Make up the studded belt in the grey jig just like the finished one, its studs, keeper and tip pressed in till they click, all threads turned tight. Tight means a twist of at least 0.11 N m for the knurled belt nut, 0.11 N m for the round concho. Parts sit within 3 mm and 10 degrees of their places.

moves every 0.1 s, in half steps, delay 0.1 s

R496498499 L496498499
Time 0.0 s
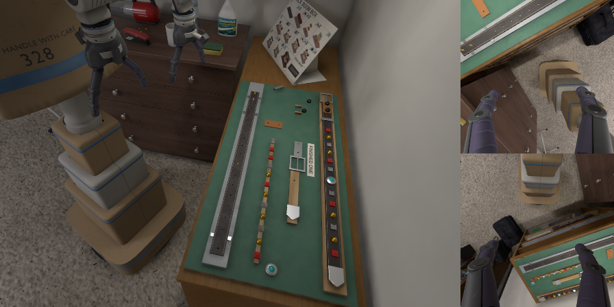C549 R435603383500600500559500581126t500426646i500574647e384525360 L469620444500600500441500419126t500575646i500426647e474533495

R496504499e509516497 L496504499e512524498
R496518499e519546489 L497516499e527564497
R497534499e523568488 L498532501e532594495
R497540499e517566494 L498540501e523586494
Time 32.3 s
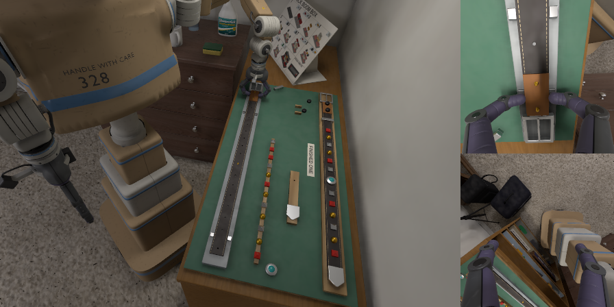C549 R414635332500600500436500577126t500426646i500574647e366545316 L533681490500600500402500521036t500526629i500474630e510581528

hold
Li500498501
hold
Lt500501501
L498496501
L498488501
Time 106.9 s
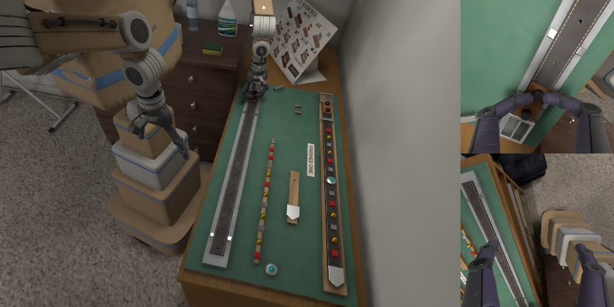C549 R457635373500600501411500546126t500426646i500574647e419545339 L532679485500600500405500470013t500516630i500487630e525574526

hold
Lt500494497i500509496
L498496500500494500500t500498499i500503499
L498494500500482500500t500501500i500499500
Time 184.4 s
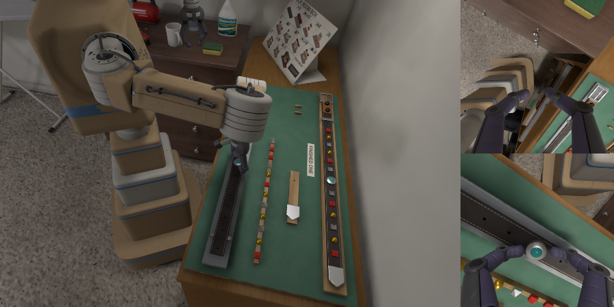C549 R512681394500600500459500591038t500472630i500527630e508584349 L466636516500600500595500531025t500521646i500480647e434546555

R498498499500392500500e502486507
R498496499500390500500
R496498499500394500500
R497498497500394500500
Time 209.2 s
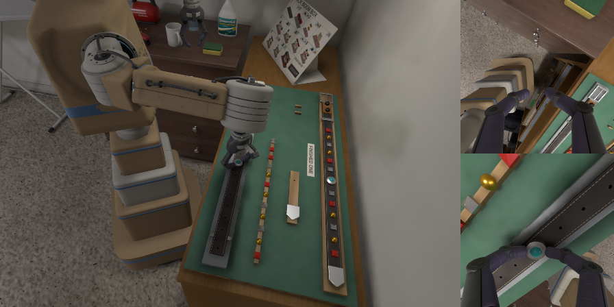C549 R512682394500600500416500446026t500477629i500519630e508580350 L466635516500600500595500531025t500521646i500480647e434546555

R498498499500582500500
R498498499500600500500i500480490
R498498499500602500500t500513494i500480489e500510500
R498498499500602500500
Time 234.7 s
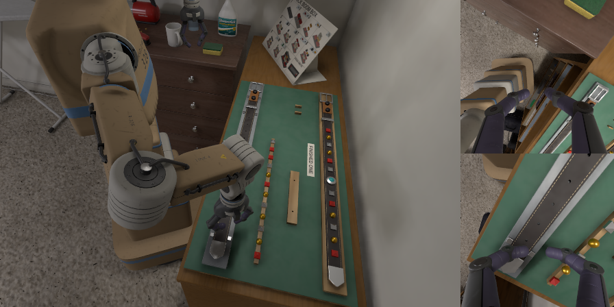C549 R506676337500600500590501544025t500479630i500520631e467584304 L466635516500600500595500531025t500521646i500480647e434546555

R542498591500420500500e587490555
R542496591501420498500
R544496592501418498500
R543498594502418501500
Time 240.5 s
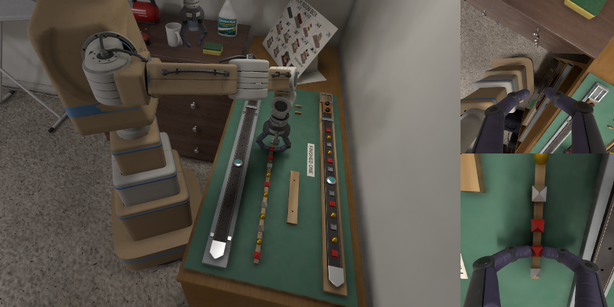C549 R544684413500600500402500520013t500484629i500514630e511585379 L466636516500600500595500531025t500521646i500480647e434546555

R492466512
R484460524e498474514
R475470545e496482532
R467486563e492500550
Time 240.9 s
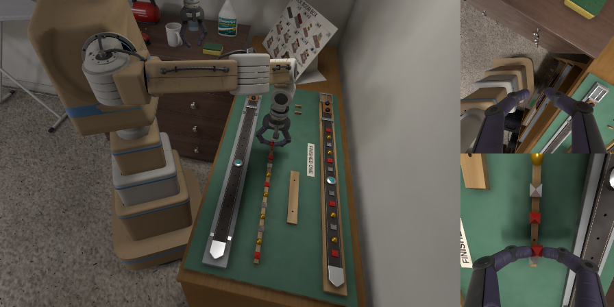C549 R543678416500600500402500520013t500484629i500514630e511581380 L466636516500600500595500531025t500521646i500480647e434546555

R462494578e487506565
R458498585e480508574
R457498587
R458498585
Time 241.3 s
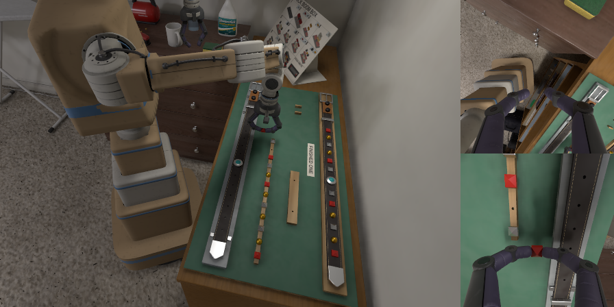C549 R535676432500600499402500520013t500484629i500514630e508581392 L466636516500600500595500531025t500521646i500480647e434546555

R459496581
R465498571
R473506550
R481514532503500499500
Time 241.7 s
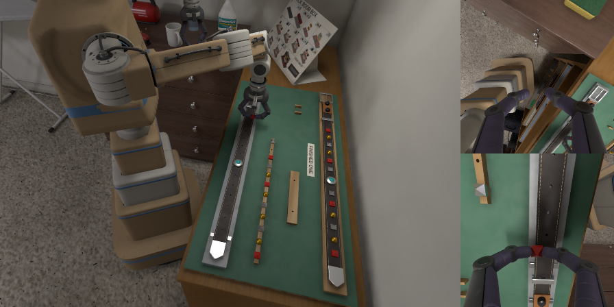C549 R527676450500600499402500520013t500484629i500514630e501583408 L466636516500600500595500531025t500521646i500480647e434546555

R489518515
R495516503
R499508497
R499502497
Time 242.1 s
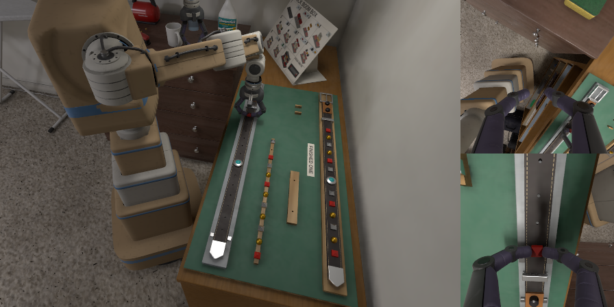C549 R525680455500600500402500520013t500484629i500514630e498587413 L466636516500600500595500531025t500521646i500480647e434546555

R497498497
hold
hold
hold
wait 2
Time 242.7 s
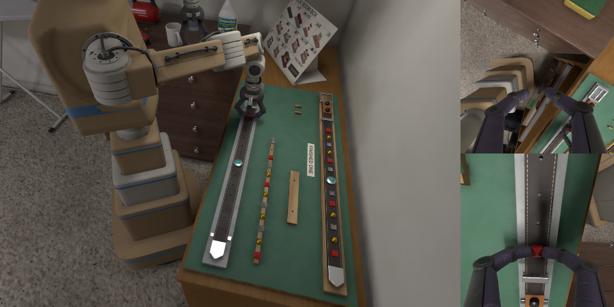C549 R525681455500600500402500520013t500484629i500514630e498587413 L466636516500600500595500531025t500521646i500480647e434546555

R497498495
hold
hold
R497496495t500503498i500496499
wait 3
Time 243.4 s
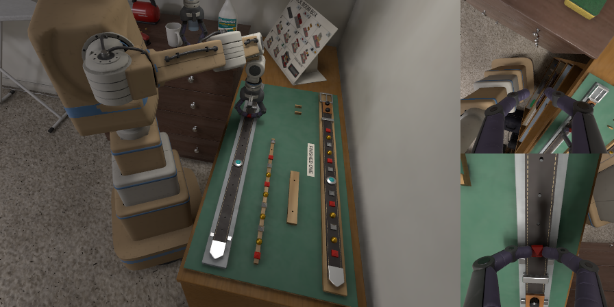C549 R525681455500600500402500520013t500485629i500514630e498587413 L466636516500600500595500531025t500521646i500480647e434546555

hold
hold
R496498494500506500500
R496500494499510502500
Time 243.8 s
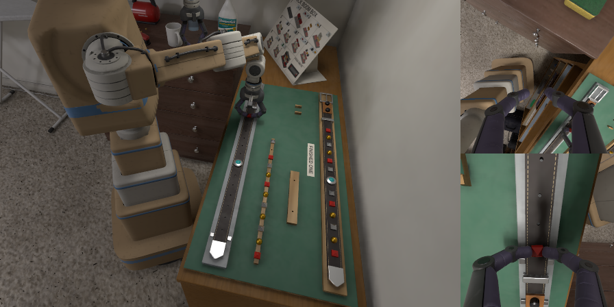C549 R525681455500600500402500521013t500485629i500514630e498587413 L466636516500600500595500531025t500521646i500480647e434546555

R497502495
R497502495
R497502497
R497502497
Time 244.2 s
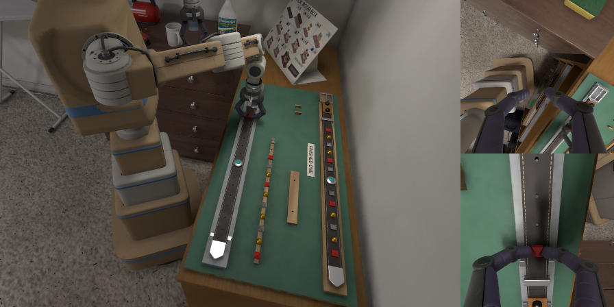C549 R525681455499600500403499524013t500485629i500514630e498588413 L466636516500600500595500531025t500521646i500480647e434546555

hold
hold
hold
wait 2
Rt500501500i500497499
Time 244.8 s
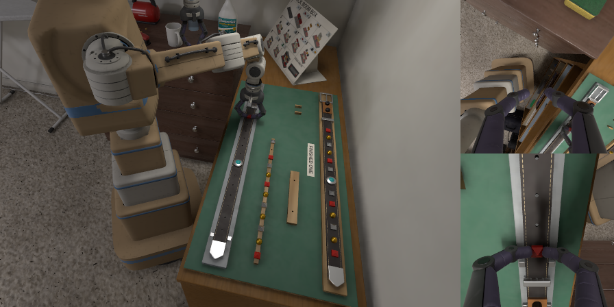C549 R525682455499600500403499524013t500485629i500514630e498589413 L466636516500600500595500531025t500521646i500480647e434546555

Rt500501500i500499500
Rt500498500i500502500
Rt500496500i500505500
Rt500495500i500505500
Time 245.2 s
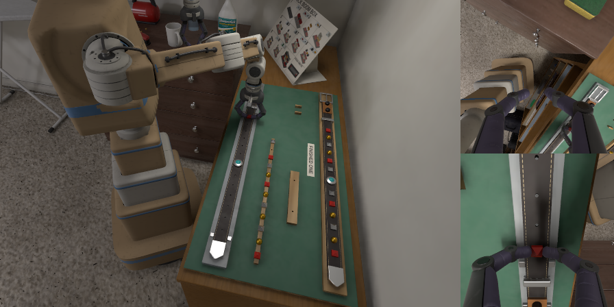C549 R525682455499600500403499524016t500483629i500516630e498589413 L466636516500600500595500531025t500521646i500480647e434546555

Rt500497500
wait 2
Ri500501500
hold
R497492495
R497482495
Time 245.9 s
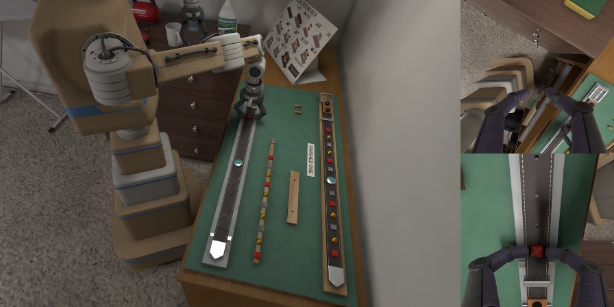C549 R525682455499600500403499524024t500479629i500520630e498589413 L466636516500600500595500531025t500521646i500480647e434546555

R500472487i500501500
R501468471t500499500
R506474449
R511488428t500499501
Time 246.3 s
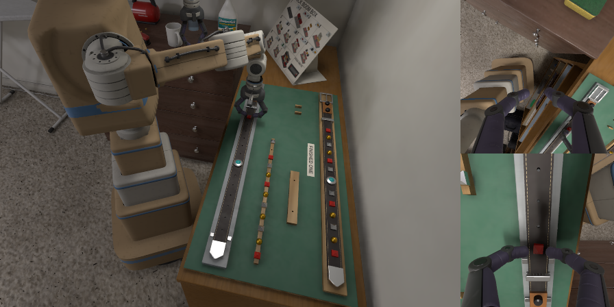C549 R525677452500600500403500524025t500479629i500521630e501585409 L466636516500600500595500531025t500521646i500480647e434546555

R512496409500498500500
R513496401
R515496395
R517498394500498500500e514486410
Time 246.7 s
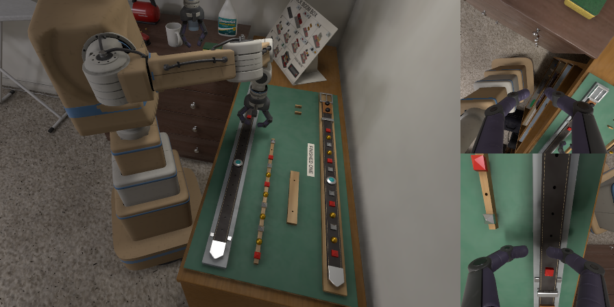C549 R529676435500600500403500523026t500478630i500521630e509582390 L466636516500600500595500531025t500521646i500480647e434546555

R517498396
R516498398499498502500
R516498398499498502500
R515498400500498500500
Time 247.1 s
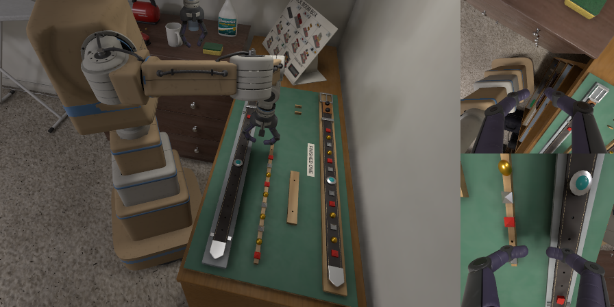C549 R533676412500600500402500522026t500478630i500521630e511579370 L466636516500600500595500531025t500521646i500480647e434546555

R515498402
R515500408498498499500
R512510424
R506526447
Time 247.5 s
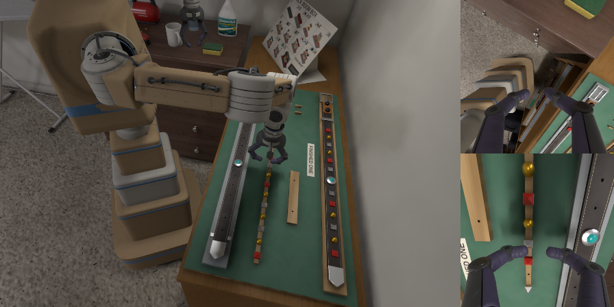C549 R537676391500600500402500521026t500478630i500521630e509578353 L466635516500600500595500531025t500521646i500480647e434546555

R503534470
R501526490
R499516497
hold
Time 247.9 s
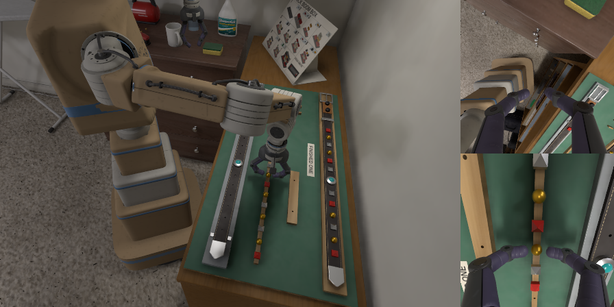C549 R538683383500600500402500520026t500478630i500521630e508582350 L466635516500600500595500531025t500521646i500480647e434546555

R496498501
hold
hold
hold
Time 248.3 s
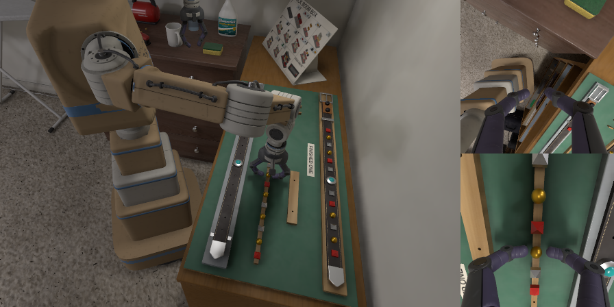C549 R538684383500600500402500520026t500478630i500521630e508582350 L466635516500600500595500531025t500521646i500480647e434546555

hold
hold
R499496504
R498496506
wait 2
R498498499
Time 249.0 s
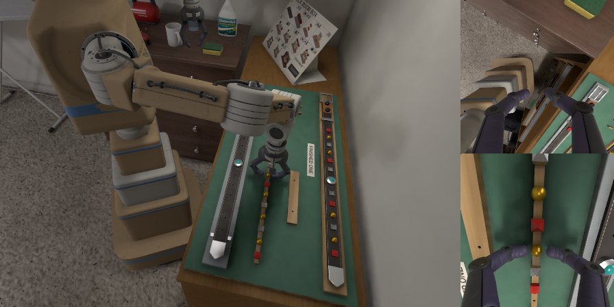C549 R538684384500600500402500520026t500478630i500521630e508582350 L466635516500600500595500531025t500521646i500480647e434546555

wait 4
Rt500505500i500495500
hold
Rt500505500i500495500
Rt500503500i500495500
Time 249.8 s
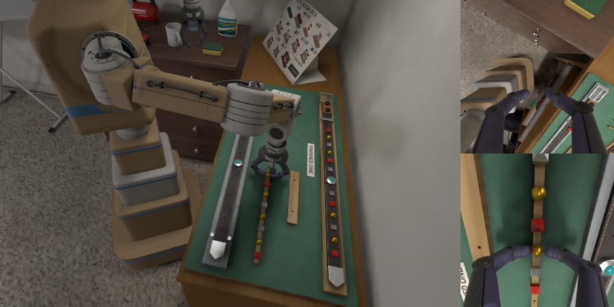C549 R538684384500600500402500520018t500482630i500517630e508583350 L466635516500600500595500531025t500521646i500480647e434546555

Rt500498500i500495500
Rt500498499i500499499
Rt500501498i500497498
Rt500504498i500497498
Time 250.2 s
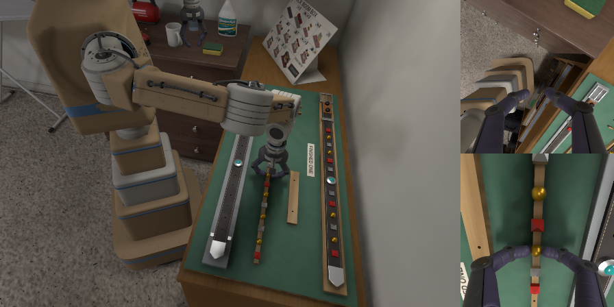C549 R538684384500600500402500520017t500481630i500514630e508583350 L466635516500600500595500531025t500521646i500480647e434546555

Ri500495498
hold
hold
hold
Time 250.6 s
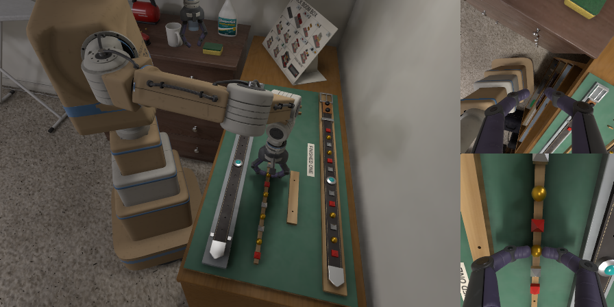C549 R538684384500600500402500520014t500483629i500514630e508583350 L466635516500600500595500531025t500521646i500480647e434546555

R497492501
R497484501e504486508
R496472507
R493462523
R487462542
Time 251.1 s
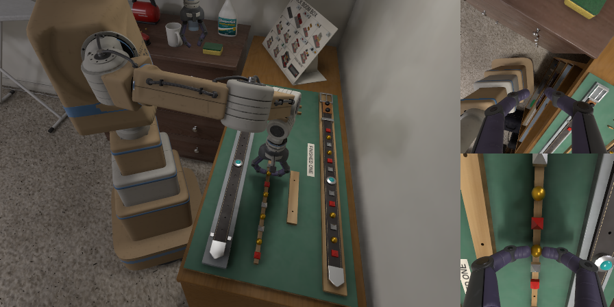C549 R538682384500600500402500521014t500483629i500514630e508580350 L466636516500600500595500531025t500521646i500480647e434546555

R481476565
R477490583
R476496595
R473498598
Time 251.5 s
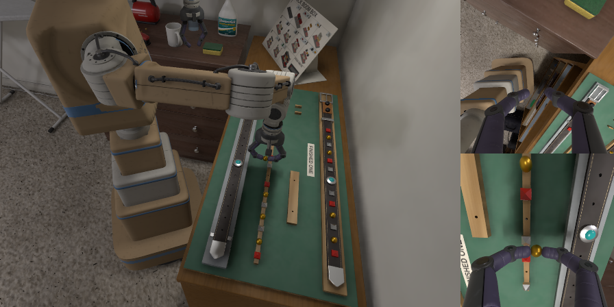C549 R535676398500600500402500520014t500483629i500514630e510578358 L466635516500600500595500531025t500521646i500480647e434546555

R473498598
R474496601
R473498596
R473498596
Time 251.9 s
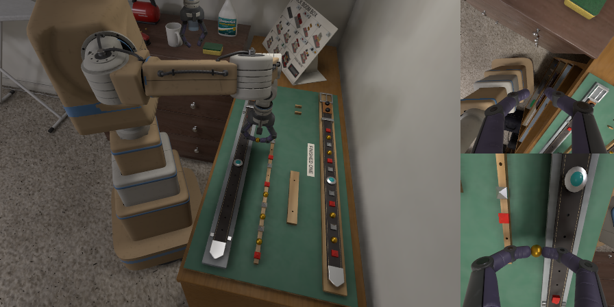C549 R530676419500600499402500521014t500483629i500514630e511580376 L466636516500600500595500531025t500521646i500480647e434546555

R475496591
R476500581e477504583
R482508563
R489514541
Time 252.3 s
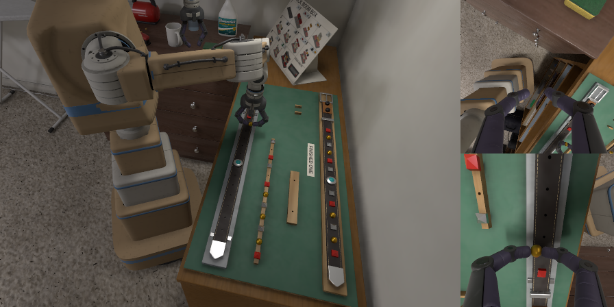C549 R525676438500600499402500521014t500483629i500514630e507582395 L466636516500600500595500531025t500521646i500480647e434546555

R494518519
R497516503
hold
hold
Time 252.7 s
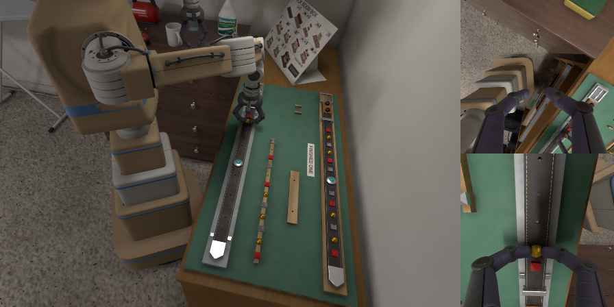C549 R523680446500600499402500521014t500483629i500514630e505585402 L466636516500600500595500531025t500521646i500480647e434546555

R499496497
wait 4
R497498495
hold
R497498495
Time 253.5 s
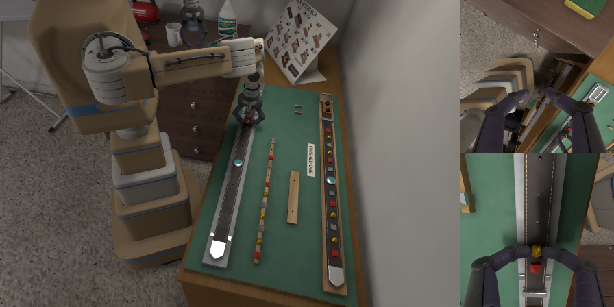C549 R523681446500600500402500520014t500483629i500514630e505585401 L466636516500600500595500531025t500521646i500480647e434546555

hold
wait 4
R499498497
R499500497
R497502497502500501500
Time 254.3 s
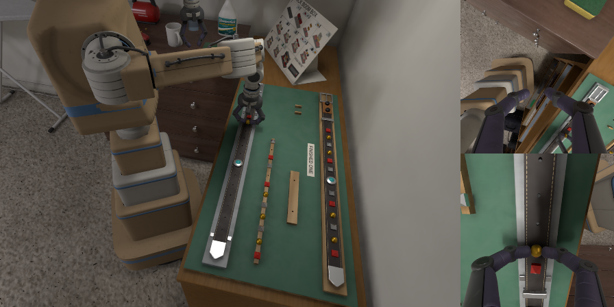C549 R523681445500600500402500521014t500483629i500514630e505585401 L466636516500600500595500531025t500521646i500480647e434546555

R497502497
R499502497
R499502497
hold
